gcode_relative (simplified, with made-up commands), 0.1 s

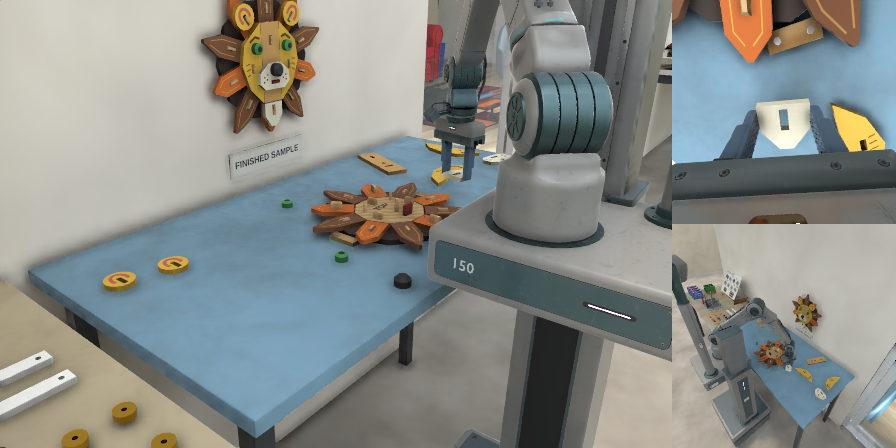R -316 -339 876, 0 0 -100, -23 -97 0, 53. Base. Camera 865 269 1302, -71 -58 -39, -63 78 -1

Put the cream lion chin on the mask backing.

G91 G1 X19.4 Y6.1 Z7.8 A-0.1 B0.1 C-7.0 S42.7
